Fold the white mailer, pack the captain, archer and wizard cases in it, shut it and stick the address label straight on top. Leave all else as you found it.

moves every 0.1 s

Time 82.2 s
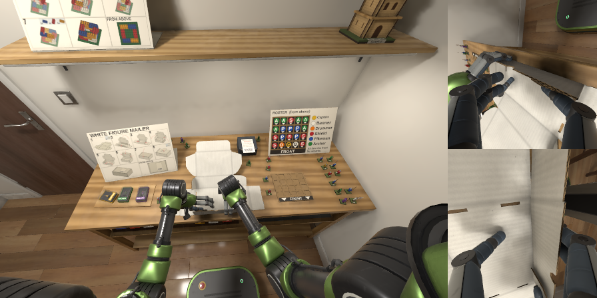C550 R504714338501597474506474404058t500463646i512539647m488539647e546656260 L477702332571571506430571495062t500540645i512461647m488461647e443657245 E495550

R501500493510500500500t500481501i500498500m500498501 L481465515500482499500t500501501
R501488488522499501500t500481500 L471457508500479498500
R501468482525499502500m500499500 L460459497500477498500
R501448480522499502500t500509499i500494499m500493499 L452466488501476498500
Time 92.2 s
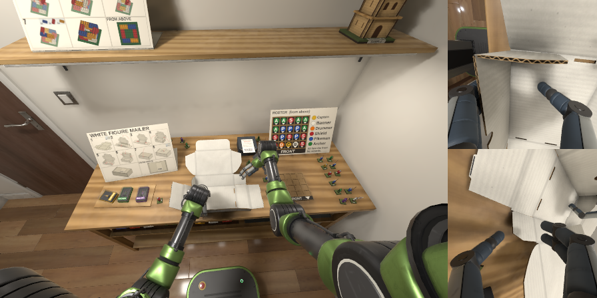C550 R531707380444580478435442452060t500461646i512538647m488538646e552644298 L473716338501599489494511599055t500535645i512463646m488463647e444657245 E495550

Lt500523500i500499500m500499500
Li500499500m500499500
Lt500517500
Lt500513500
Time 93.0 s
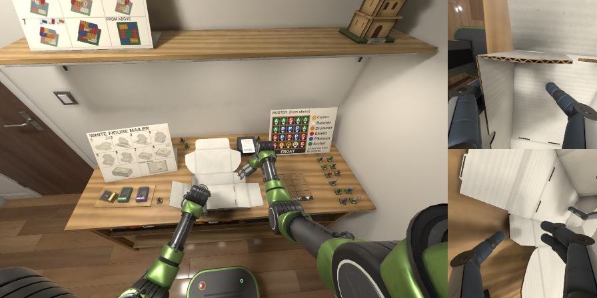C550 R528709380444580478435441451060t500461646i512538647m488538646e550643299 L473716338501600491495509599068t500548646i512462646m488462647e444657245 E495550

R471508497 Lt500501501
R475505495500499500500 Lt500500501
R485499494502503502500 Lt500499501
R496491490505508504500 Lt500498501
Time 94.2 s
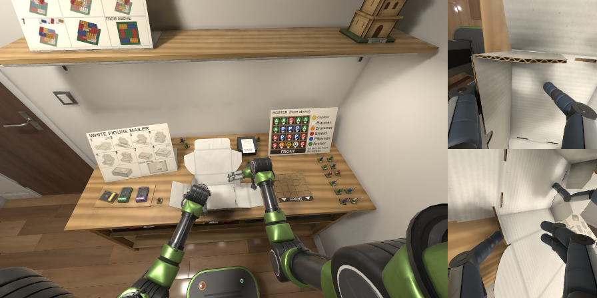C550 R513700370432571517428440464062t500459646i512538647m488538646e549655268 L473716338501600491495509599064t500544646i512462646m488462647e444657245 E495550

R475496494506510504500t500502499 Lt500490500
R474500497503505503500t500503499 Lt500492500i500505500m500505500
R474504501 Lt500485498i500511499m500511499
R476508504t500503500 L499509493t500479497i500515498m500515498
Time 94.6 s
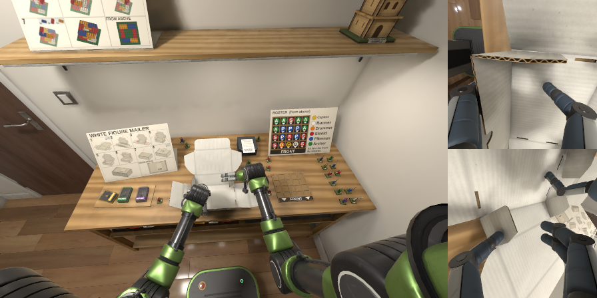C550 R504699369431567527428439467060t500461645i512538647m488538646e549656264 L473716338501600491495509599060t500542645i512465646m488465647e444657245 E495550

R478512506 Lt500483498i500511498m500511498
R481514509 Li500510499m500510499
R487512508t500501501
R493507505t500500501 Lt500499501i500505500m500505500
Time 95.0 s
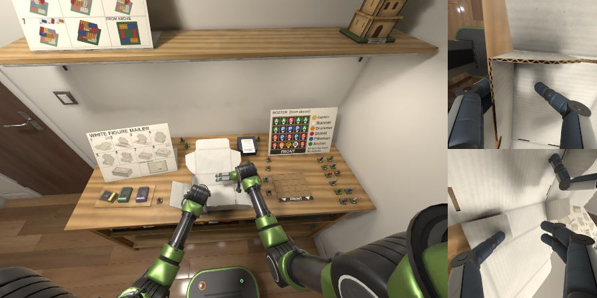C550 R497704372431567527428439467058t500463645i512538647m488538646e547655268 L473717338501599489495511599038t500528643i512473645m488473646e444657245 E495550

Lt500501501i500503500m500503500
Rt500499500 Lt500502502i500501500m500501500
R501493493498502500500t500499500 Lt500503502
R503484483495504501500t500498500
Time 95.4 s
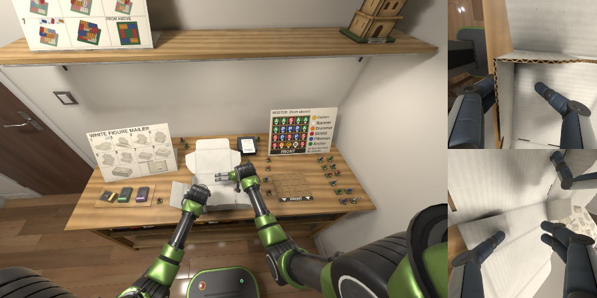C550 R497704372431567527428439467059t500462646i512538647m488538646e546655269 L473717338501599488495512599038t500528643i512473646m488473646e444657245 E495550

R508473473493505502500 Lt500504502i500500501m500500501
R514464468492506502500
R520463464492506502500 Lt500505502
R524470458491506502500 Lm500501500
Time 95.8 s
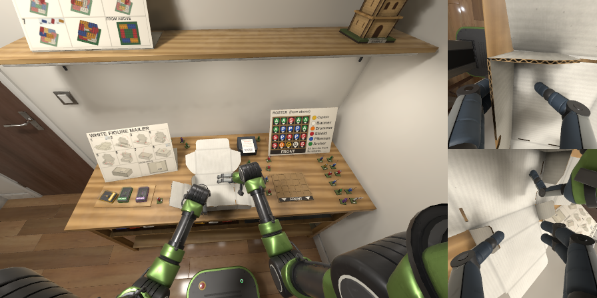C550 R501693362432568526427435479060t500461646i512538647m488538646e549656261 L473716338501599488495512599040t500529644i512471647m488472647e444657245 E495550

R526480453491506502500 Li500501500
R527489450491506502500
R528494448491506502500
R529496447491506502500 Lt500505502
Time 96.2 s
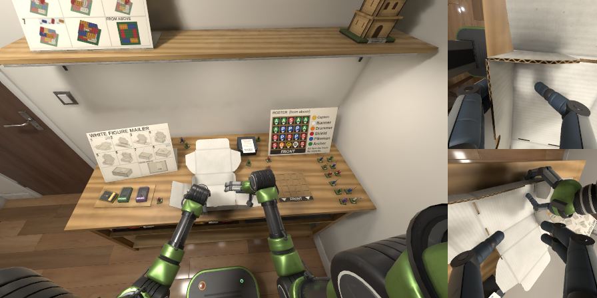C550 R511687344432569524427432492060t500461646i512538647m488538646e552657247 L473716338501599488495512599040t500529644i512471647m488472647e444657245 E495550

R528500448491506502500 L499506498495500500500
R526505450491506502500 L499505499492499500500
R520520461491506502500 L499505501489499500500
R512537478491506502500 L500504502488499499500
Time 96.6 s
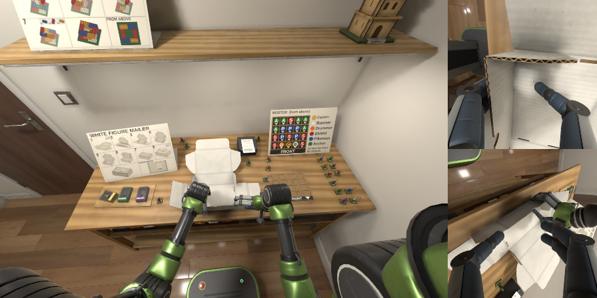C550 R520689327432570522429429505060t500461646i512538647m488538646e554655232 L473716338501599483494517598040t500528644i512471647m488471647e445657249 E495550

R504545495491507502500 L500504502490499499500
R500539507491507502500 Lm500502499
R501525516493503501500
R504512522496497500500
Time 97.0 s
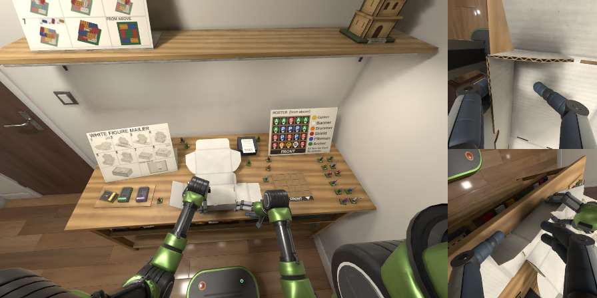C550 R522703327431570520432429518060t500461646i512538647m488538646e553656233 L473716339502597476494524597040t500527643i512469647m488469647e446656253 E495550

R504503525498492500500
R502499524500490499500
R499498523500489499500
R496498521500489499500
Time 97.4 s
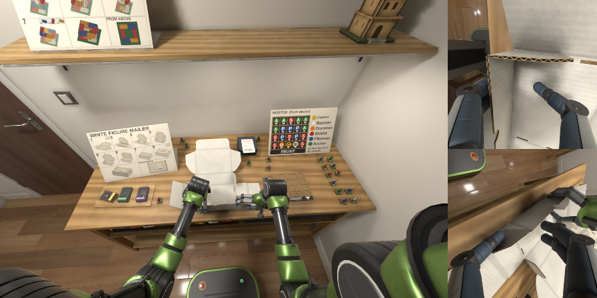C550 R523704335430571511430429511060t500461646i512538647m488538646e552657245 L473716339502597476494524597040t500527643i512469647m488469647e446656253 E495550

R492498520500489500500
R489498518500490500500
R486498515500490500500
R483498512500489500500t500502499
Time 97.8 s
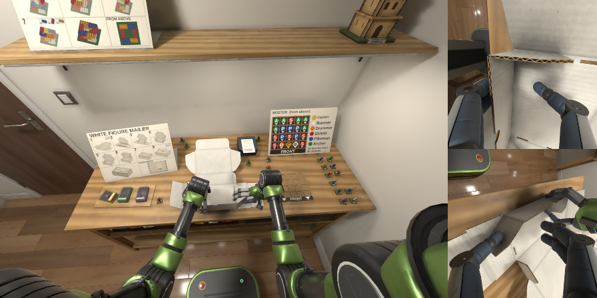C550 R519703342429571501429429502062t500459646i512538647m488538646e552657256 L473716339502597476493524597040t500526643i512469647m488470647e446656253 E495550

R481498509501491500500t500503499
R479499506501494500500
R479499503t500504500
R478499500
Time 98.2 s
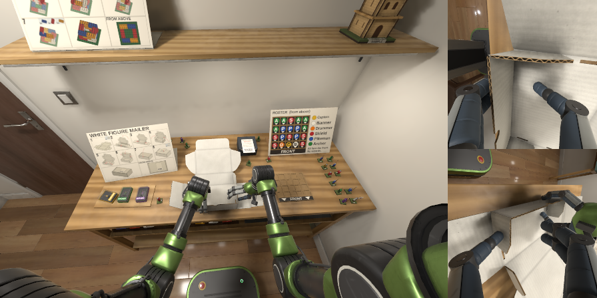C550 R512703344430571495429430495061t500460645i512538647m488538646e550656261 L473716339502597476493524597040t500526643i512469647m488469647e446656253 E495550

R479499496
R479499492
R481500489
R483500487
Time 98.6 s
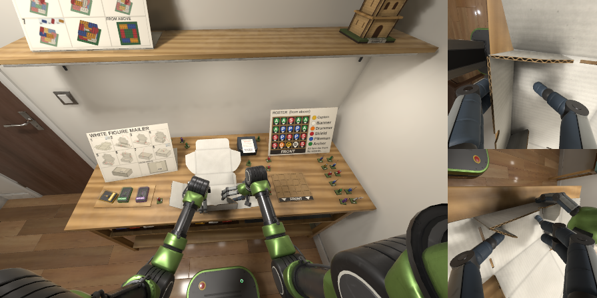C550 R505703342430571495429430495059t500462645i512538647m488538646e550657260 L473716339502597476493524597040t500526643i512469647m488469647e446656253 E495550

R485501484
R488502481
R491502484
hold
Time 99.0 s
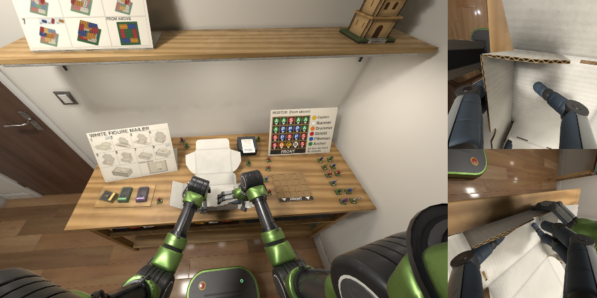C550 R500703337430571496429430495059t500462645i512538647m488538646e550657256 L473716339502597476493524597042t500527643i512467648m488467647e446656253 E495550

R498501495t500501500
Rt500501500
hold
Rt500500501
R501494503499504501500t500498500i500502499m500502500 L500504499t500508502i500504499m500505499
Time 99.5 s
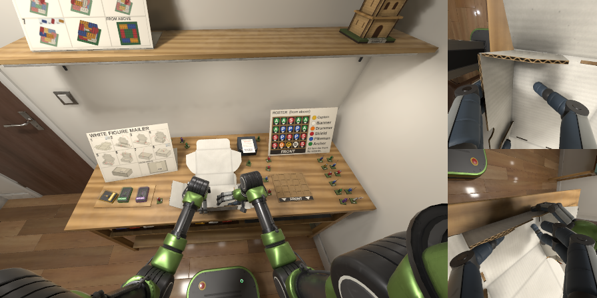C550 R500703336430571496429430494060t500461645i512538647m488538646e550657255 L473716339502597476494524597042t500527643i512467648m488467647e446656253 E495550

R503484513499510501500 L500501499t500509502i500501499m500502499
R511470517499516502500t500498500i500502500 Lt500510502i500498499m500498499
R523459514500521502500 L500500499t500510502i500497499m500497499
R536457506500523502500 L500495496504500501500t500511502i500496499m500497499
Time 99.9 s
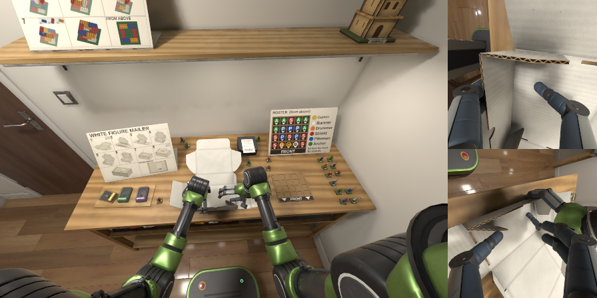C550 R504694341429570508430429507064t500459646i512540647m488540646e551657255 L473715338502597475494525597045t500528644i512466647m488465647e447656253 E495550

R546463499500524502500 L501486491513501501500t500513502m500498499
R553471495500524502500 L501470485520501501500t500511501i500499500m500499500
R557478492501524501500 L501453482522501501500t500502500
R556493492501524501500 L501444485521500501500t500498500
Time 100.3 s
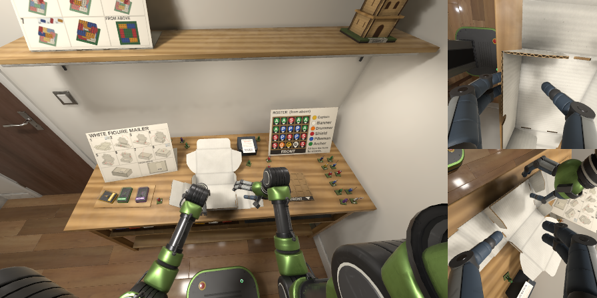C550 R522682341433568529437427526064t500459646i512540647m488540646e552657247 L473706335501600495495505600060t500541646i512463646m488464646e442657240 E495550

R553511492500524501500 L500441491519500502500t500499500i500501500
R544524494500522501500 L499454506517500501500t500492500i500509500m500509500
R532528495500518501500 L498473524517500501500t500488500i500512500m500512500
R518522496500512500500 L499494541517499501500t500488500i500512500m500512500
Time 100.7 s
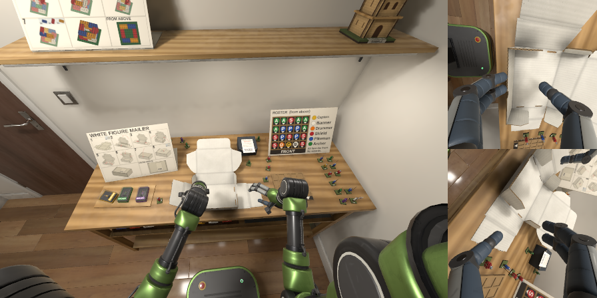C550 R539688339442567546448426542064t500458646i512540647m488540646e550656238 L473690337499598518495482598047t500534646i512469647m488469646e439657233 E495550

R508512497 L501507552517500501500t500488500i500512500m500512500
L504518556517500501500t500487500i500512500m500512500
L506525556518500501500t500496499i500503500m500502500
R500500499 L506533553518500501500t500486495i500511497m500510497
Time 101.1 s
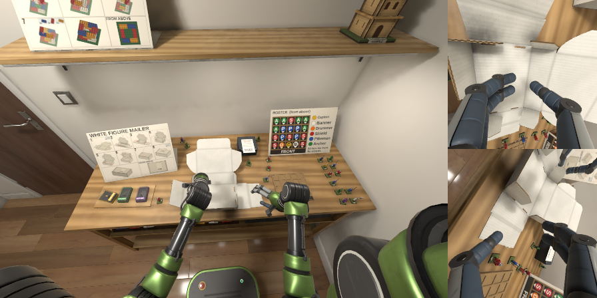C550 R541691339445567549450426545064t500458646i512540647m488540646e550656235 L474695357498593538494462592021t500520646i512482647m488482647e443657241 E495550

R500500499 L505538550519500501500t500497499i500502499m500502499
L502538541518500501500t500487496i500510497m500510497
L501533529518500501500t500502502i500499501m500500501
L501525519510501500500t500496499i500504499m500503499
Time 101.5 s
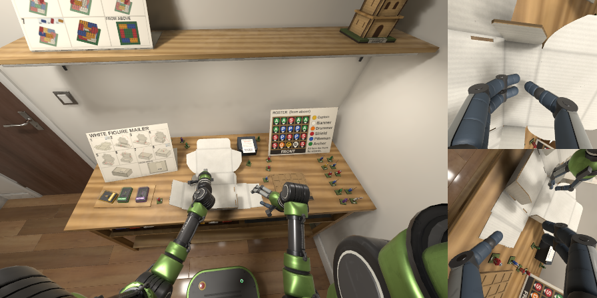C550 R541691339445567549450426545064t500458646i512540647m488540646e550656235 L475706372496584555494445583008t500512643i512488645m488487645e446657248 E495550

L500516512496501499500t500488495i500511496m500510497
L499509511485500499500t500500501i500500501m500500501
L499507511478500499500t500506503i500495502m500496502
L500509512471500498500
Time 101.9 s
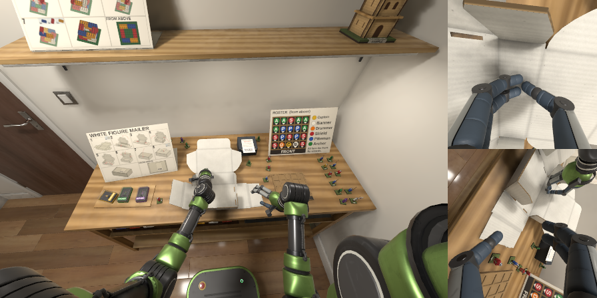C550 R541691339445567549450426545064t500458646i512540647m488540646e550656235 L475713378497588547494453588002t500510643i512490645m488490645e448655257 E495550

L500510512465501497500m500495502
L501510510465501497500
R499501501 L501508507470501498500
R499510513 L500504503481501499500
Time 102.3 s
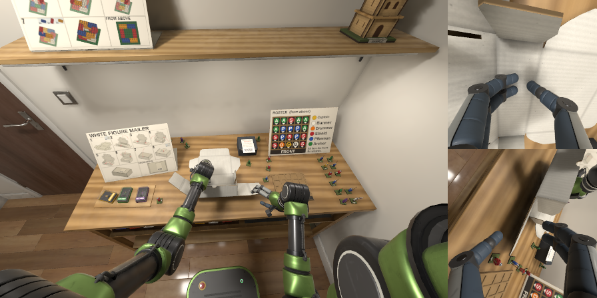C550 R541691339445567549450426545064t500458646i512540647m488540646e550656235 L475717381499600508494492599013t500516645i512485646m488486646e453648277 E495550

R498519526 L500501500
R497521535 L500492498i500499501
R497517535 L499481494497499499500
R498510523501500500500 L498471474483499499500
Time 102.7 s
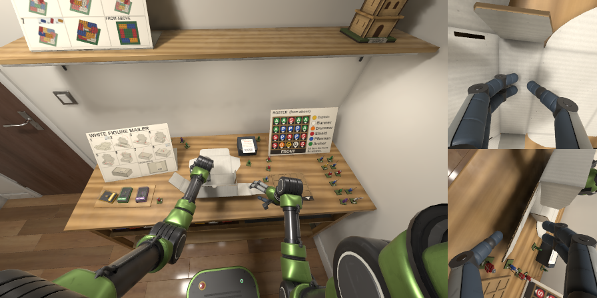C550 R540698349444567549450426545064t500458646i512540647m488540646e551657245 L475714381500600499494501600014t500516645i512485647m488485647e453647281 E495550

L497470453469500498500
R500500501 L498484452472500498500
R500501498 L499501464486501499500
R500512494 L500513474509500501500
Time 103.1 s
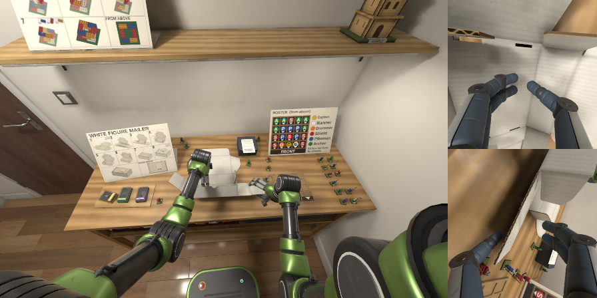C550 R540699352444567549450426544064t500458646i512540647m488540646e552657247 L474708366502596471494529596014t500516645i512484647m488485647e453646281 E495550

R500523489 L501515478526500502500
R500530488 L501513478536500502500
R500528490 L501512481538500502500
R500519494 L500513485536500502500
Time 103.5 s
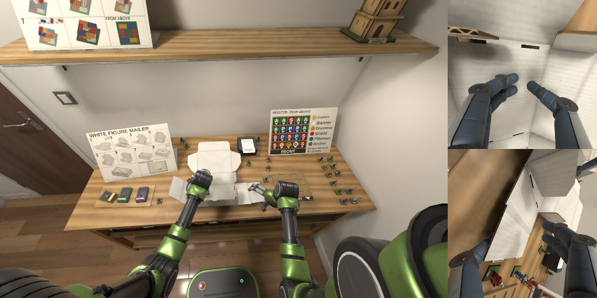C550 R540709349444567550450425544065t500458646i512540647m488540646e551657244 L474713360499600508494492600014t500516645i512485647m488485647e448655256 E495550

R500509498 L500515489531500502500
Rt500501500 L501513493520501501500
R499498501 L502510496510501500500
R496485500t500499500
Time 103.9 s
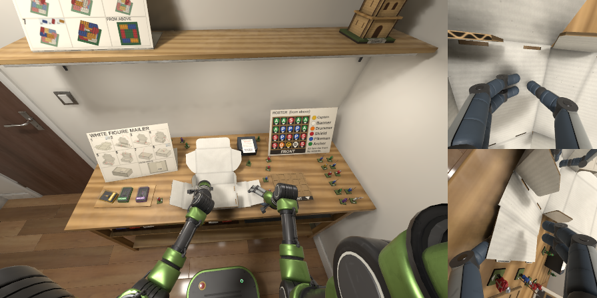C550 R541711350444567550450426544063t500460646i512540647m488540646e551657245 L475717358498594535495465593011t500516645i512488645m488488645e444657244 E495550

R492470500t500499500 Li500496502m500496502
R485460499 L500506500i500494502m500494502
R479458499 Li500493503m500493503
R473461498 Li500492503m500492503
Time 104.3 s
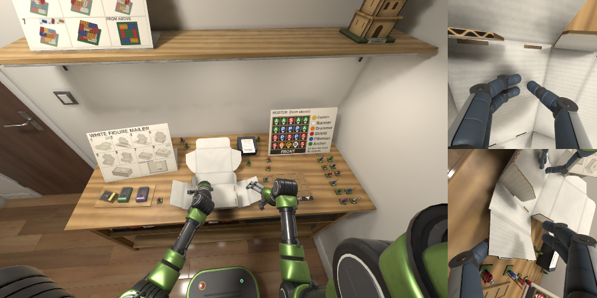C550 R536699349445567550450426544065t500458646i512540647m488540646e552657244 L475717358498593536495464593009t500516645i512490644m488489644e444657243 E495550

R469466498 Li500491504m500491504
R464471497 Li500490504m500490504
R461477497 Li500489504m500489504
R460484497t500502500 Li500489504m500489504
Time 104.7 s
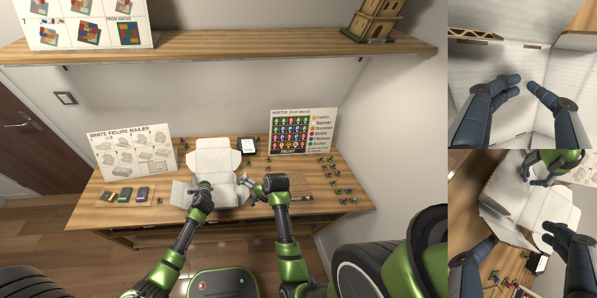C550 R524688348445567550450426544065t500457646i512540647m488540646e552657245 L475717358498593536495464593010t500516645i512489645m488489645e444657244 E495550

R464489498 Li500488505m500488505
R476494499 Li500487505m500488505
R489497499t500503500 Li500487505m500487505
Li500487505m500487505
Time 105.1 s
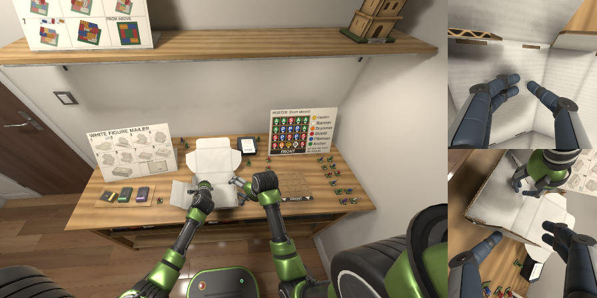C550 R514685348445567550450426544065t500458646i512540647m488540646e553657247 L475716359498593536495464593011t500516645i512488646m488488646e444657244 E495550

Li500486505m500486505
hold
R502500501 Li500485504m500486504
R513499503t500501499 Lm500485504
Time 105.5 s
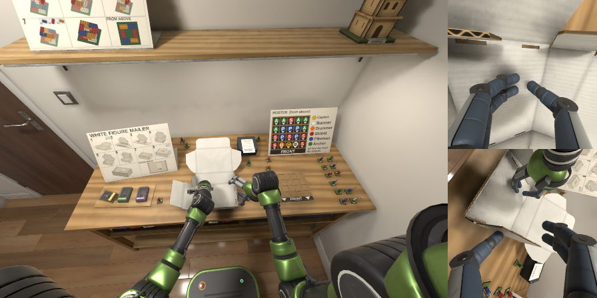C550 R515685348444567550450426544063t500460646i512540647m488540646e553657247 L475716359498593536495463593012t500516645i512487646m488487646e444657244 E495550

R527499505502500500500 Li500485504
R539499504503500500500 Li500484504m500485504
R544501503504500500500 Lm500485504
R542500501505500501500 Li500484504m500484504
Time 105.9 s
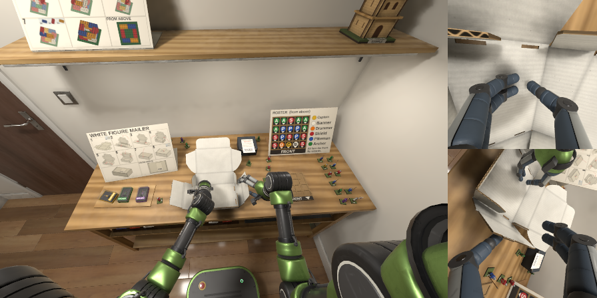C550 R528685349444565552450424541063t500460645i512540647m488540646e552657245 L475716359498593537495463593012t500516645i512486646m488486646e444657244 E495550

R537497500506500500500t500500501
R526485498508500500500t500499501 Li500484504
R515474499508502501500t500504501i500496500m500496501 Li500483504m500484504
R502477504503513506500t500512500i500488500m500488500
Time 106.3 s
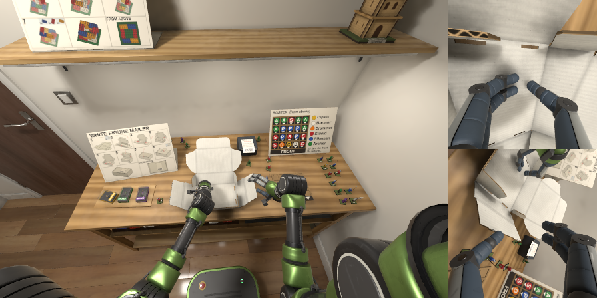C550 R537680349443560557451420535063t500460646i512540647m488540646e551657241 L475716359498593537495463593013t500516645i512486646m488486646e444657244 E495550

R491487511497525513500t500499500i500488500 Lm500484504
R483494518490537519500t500496500i500488500m500488500 Li500483504m500483504
R479496522485544522500t500505499i500498499m500498499
R478496525481547523500t500519496i500493498m500493498
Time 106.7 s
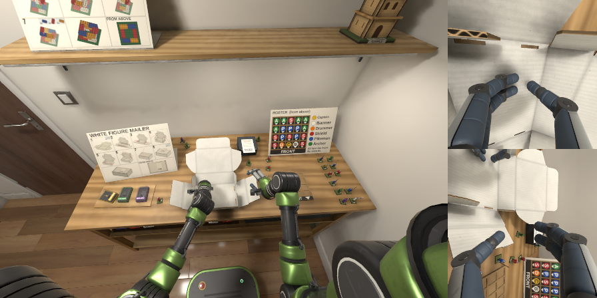C550 R531676357462556573493419559046t500465645i512528647m488527646e552657243 L475716359498593537495463593013t500516645i512486646m488486646e444657244 E495550

R478496526479548522500t500508500i500496500m500497500 Li500482504
R478495526476547521500t500504501
R478495526473547519500t500502500i500497500m500498500
R478496527470546518500t500516495i500489497m500489497 Lm500483504
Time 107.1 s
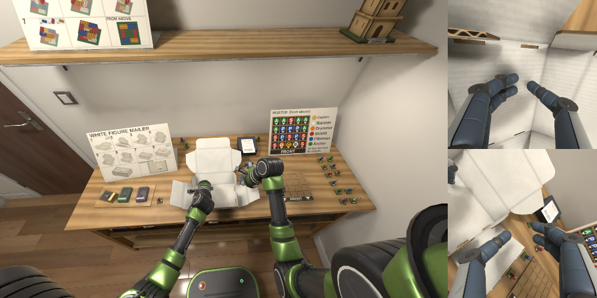C550 R524675366489572568550445567032t500474645i512523646m488524646e551657258 L475716359498593537495463593014t500516645i512485646m488485646e444657244 E495550

R478498527468545516500t500503499i500497499m500498499
R480504525466544514500t500508498i500493498m500493499
R482510522464543512500t500492503i500506502m500505502
R487518517462542511500m500505502 Lm500483505
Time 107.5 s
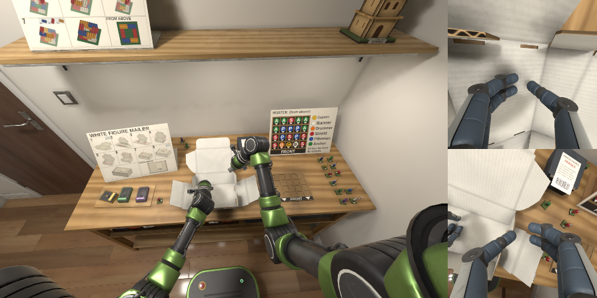C550 R517678375504594533588481543023t500480644i512519645m488520646e546651281 L475716359498593537495463593014t500516645i512485646m488485646e444657243 E495550

R492524511462539509500
R497523505467533506500t500497501
R499518501474524504500 Li500482505
R500510499485514502500
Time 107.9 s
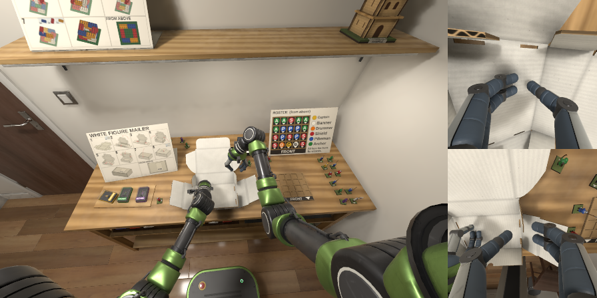C550 R516686376502600492600499509032t500475645i512523647m488524647e545644296 L475716358498593537495463593014t500516645i512485646m488485647e444657243 E495550

hold
R500501499
hold
Li500483504
R500502500i500499500m500499500
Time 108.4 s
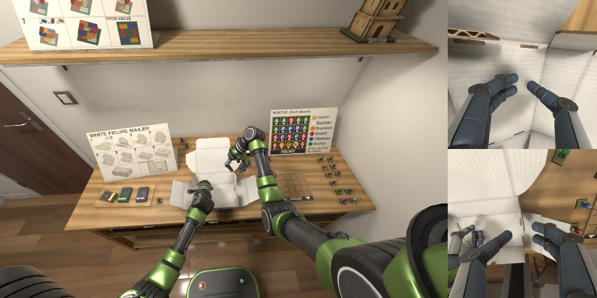C550 R516687376501599490600500507032t500475645i512524647m488524647e545643298 L475716359498593537495463593014t500516645i512485647m488485647e444657243 E495550

R500510499t500505499i500496499m500496499
R501520498t500502500i500498500m500498500
R501531497t500506499i500496499m500496499 Lm500483504
R501535497t500500501i500501500m500500501
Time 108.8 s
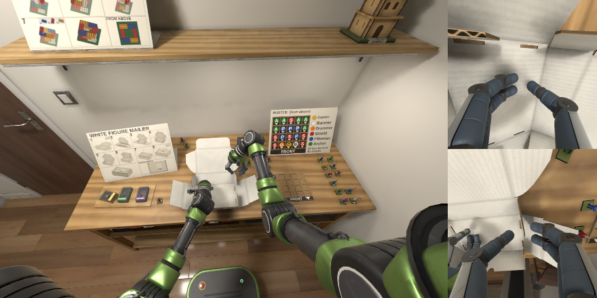C550 R516695375501599490600500507025t500479645i512521646m488521646e545644297 L475716359498593537495463593014t500516645i512485647m488485647e444657243 E495550

R500533497t500499500m500501500
R500525497t500503500i500497500m500497500
R500517498t500505500i500493500m500495500
R500511498t500505500i500496500
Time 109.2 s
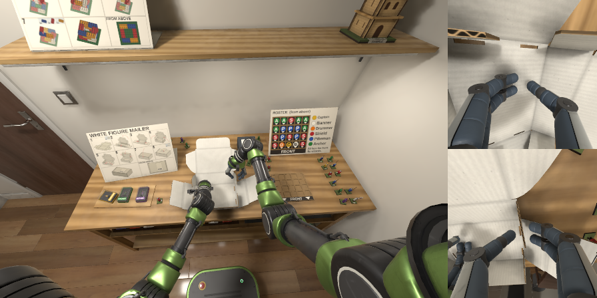C550 R516703374501599489600500507022t500480645i512519646m488519646e545644296 L475716359498593537495463593014t500516645i512485647m488485647e444657243 E495550

R500506499t500504500i500496500m500495500
Rt500505500i500496500m500495500
Rm500495500
Rt500504500i500496500m500495500
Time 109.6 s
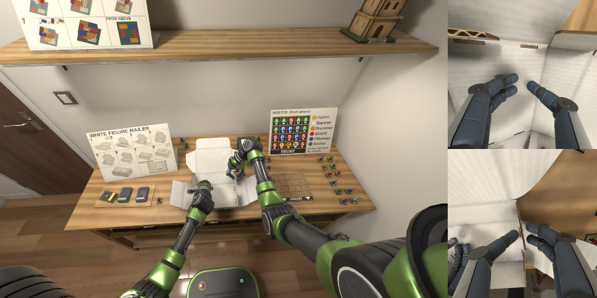C550 R516705374501599490600500507010t500486645i512514646m488513647e545645296 L475716359498593537495463593014t500516645i512485647m488485647e444657243 E495550

Rt500505500i500496500m500495500
Ri500496500m500495500
Rt500505500i500496500m500495500
Rt500505500i500496500m500495500
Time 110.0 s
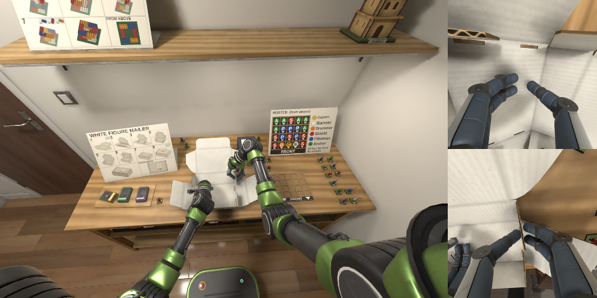C550 R516705374501599490600500507002t500490646i512509646m488509647e545645296 L475716359498593537495463593014t500516645i512485647m488485647e444657243 E495550

Rt500499500i500496500m500500499
Ri500496500m500500499
Rt500507497i500497498m500493497
Rt500519491i500490495m500485494
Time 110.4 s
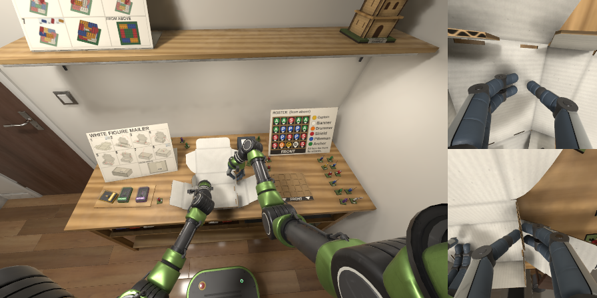C550 R516705374501599490600500507000t500491645i512507646m488508646e545645296 L475716359498593537495463593014t500516645i512485647m488485647e444657243 E495550

Rt500528483i500483490m500478489
Rt500529482i500480489m500476487
Ri500480489m500475487
Rt500527483
hold
R501499498502500501500
R500500490511500501500
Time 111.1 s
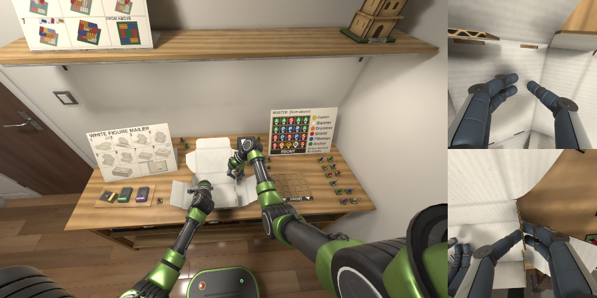C550 R516705374501600490600500507000t500493644i512506645m488508646e546645295 L475716359498593537495463593014t500516645i512485647m488485647e444657243 E495550

R500501480521501502500
R500504473528501502500
R500507471530500502500
R499510473529500502500
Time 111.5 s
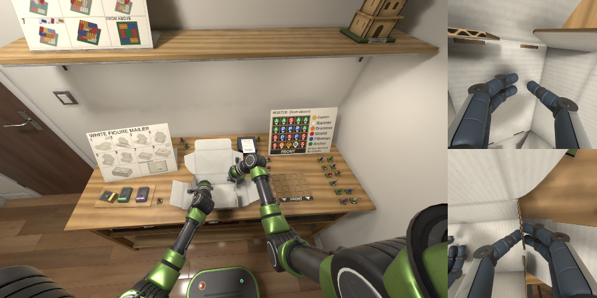C550 R516706368499598520600500507000t500493644i512506645m488507647e548654272 L475716359498593537495463593014t500516645i512485647m488485647e444657243 E495550

R499513476526500502500
R499513480522500502500 Lm500484503
R500513484517500501500
R500509489510500501500
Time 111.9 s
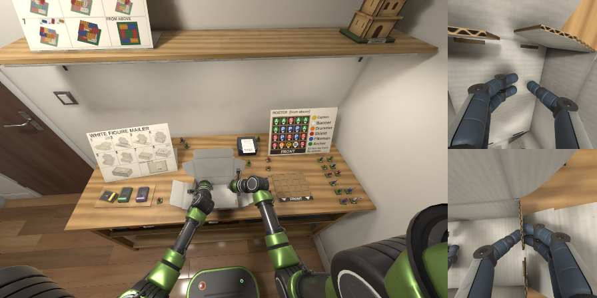C550 R515709362497587549600500506000t500493644i512507645m488507647e552657252 L475716359498593537495463593015t500516645i512485647m488484646e444657244 E495550

Li500484504m500485504
R499504496t500526484m500475486
hold
Lm500486504
R499504497499499500500
